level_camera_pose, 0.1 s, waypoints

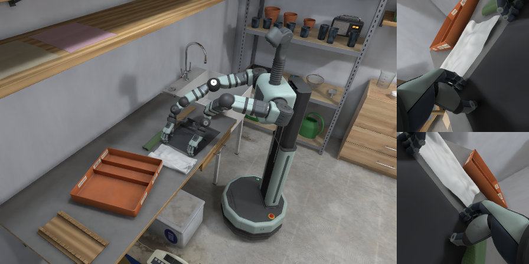R -158 1176 1396, -1 100 -1, -52 -1 -85, 41, tips 12 13 105, 18 66 105, 3 66 105, -10 66 103. L 2 1176 1287, 2 100 -1, 63 -1 77, 40, tips 12 -12 105, 18 -65 105, 3 -66 105, -10 -65 102. Base. Camera 2039, 2 62 78, 100 -3 0
R461794599499600499448499415041t500500500i500500500m500500500r500500500 L501794572502600499563499577040t500500500i500500500m500500500r500500500 B500500500

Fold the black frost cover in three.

R461795600499600498448498415008t502529492i500483497m500492499r500495500 L501795572501600499564500577010t503473492i499515497m500507499r500505500
